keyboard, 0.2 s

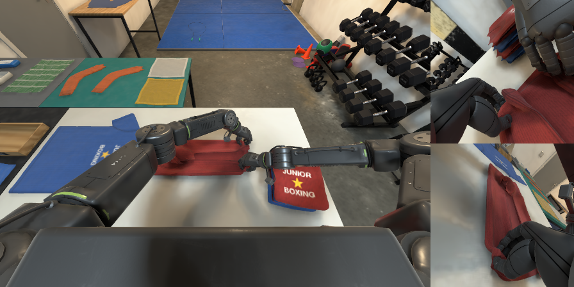R 138 608 259, 0 100 0, -87 -1 50, 8, tips 13 32 102, 18 52 104, 3 54 104, -11 52 102, -23 54 92. L 136 608 396, 0 100 0, -100 0 0, 12, tips 14 -30 102, 17 -53 104, 4 -56 104, -11 -53 102, -24 -55 92. Base. Head 0 57. Camera 623, 0 84 55, 100 0 0

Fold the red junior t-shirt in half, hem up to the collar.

R> a1 w1 x4 thumb 0 1 0 index 0 -1 0 middle 0 -1 0 ring 0 -1 0 little 0 -1 0 L> a1 x5 thumb 0 -1 0 index 0 2 0 middle 0 1 0 ring 0 2 0 little 0 1 0
